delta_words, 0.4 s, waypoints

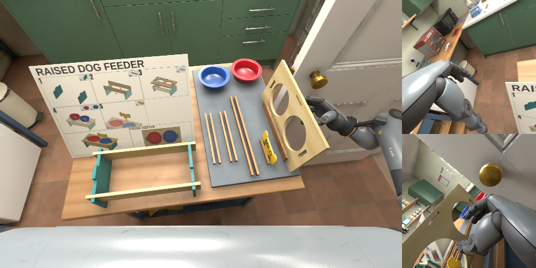R 325 517 379, -99 0 -14, -14 0 99, 51, tips 17 14 124, 27 81 125, 6 81 125, -13 40 66. L -501 291 350, 0 100 -1, 70 0 -71, 96, tips 17 13 122, 29 -106 123, 6 -107 125, -18 -107 121. Base. Head 0 60. Camera 624, 0 87 50, 100 0 0

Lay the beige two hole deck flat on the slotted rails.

R left 35 down 1 near 8 tipnear 1 close 16t500508500i500492500m500491500r500500500 L right 0 B500500500
